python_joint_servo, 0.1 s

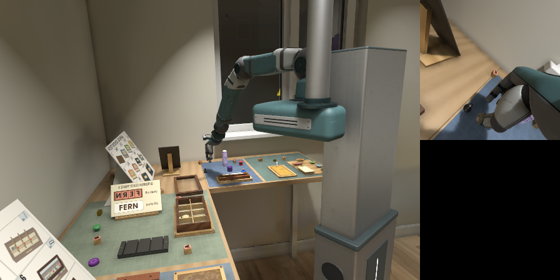R joints 8 81 66 -4 13, 744 -76 82, 4 13 -99, 95 -32 0, 14, tips 15 27 124, 15 67 125, 7 43 74. Torso joints 881. Base. Camera -399 738 503, 79 -57 -21, -60 -80 -5
arm.servo_j([0.142, 1.412, 1.145, -0.074, 0.225])
arm.gripper.move(0.014)
arm.move_thumb(0.015, 0.027, 0.124)
arm.move_index(0.015, 0.067, 0.125)
arm.move_middle(0.007, 0.043, 0.074)
torso.move(0.881)
base.move(0.000, 0.000, 0.000)

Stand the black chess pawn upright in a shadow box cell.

arm.servo_j([0.129, 1.499, 1.006, -0.021, 0.221])
arm.move_thumb(0.015, 0.027, 0.125)
arm.move_index(0.014, 0.068, 0.125)
